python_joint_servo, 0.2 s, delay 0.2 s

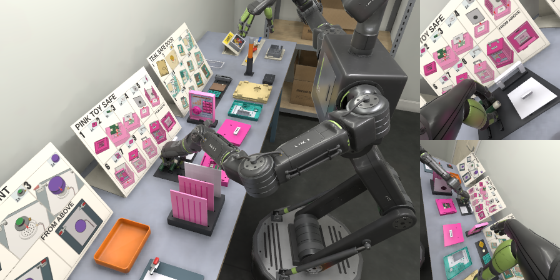R joints 81 87 -29 129 -71 95 -155, 301 -306 383, 1 1 -100, 92 39 1, 96, tips 15 -12 123, 21 106 124, 4 106 125, -13 107 122, -28 104 102. L joints 70 27 -93 84 33 -48 62, 596 56 22, 13 -4 -99, -95 29 -14, 13, tips 15 -30 124, 24 -59 125, 6 -58 125, -10 -41 61, -21 -40 55. Torso joints 416. Base. Camera 396 938 880, 5 -77 -64, -100 -7 -1
right.servo_j([1.411, 1.517, -0.504, 2.255, -1.234, 1.657, -2.697])
right.gripper.move(0.096)
right.move_thumb(0.015, -0.012, 0.123)
right.move_index(0.021, 0.106, 0.124)
right.move_middle(0.004, 0.106, 0.125)
right.move_ring(-0.013, 0.107, 0.122)
right.move_little(-0.028, 0.104, 0.102)
left.servo_j([1.224, 0.467, -1.617, 1.465, 0.582, -0.841, 1.080])
left.gripper.move(0.013)
left.move_thumb(0.015, -0.030, 0.124)
left.move_index(0.024, -0.059, 0.125)
left.move_middle(0.006, -0.058, 0.125)
left.move_ring(-0.010, -0.041, 0.061)
left.move_little(-0.021, -0.040, 0.055)
torso.move(0.416)
base.move(0.000, 0.000, 0.000)

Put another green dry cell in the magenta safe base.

right.servo_j([1.411, 1.516, -0.504, 2.254, -1.234, 1.658, -2.697])
left.servo_j([1.228, 0.470, -1.616, 1.467, 0.588, -0.842, 1.076])
left.gripper.move(0.000)
left.move_thumb(0.016, -0.037, 0.123)
left.move_index(0.024, -0.056, 0.124)
left.move_middle(0.006, -0.054, 0.124)
left.move_ring(-0.010, -0.042, 0.058)
left.move_little(-0.021, -0.041, 0.053)
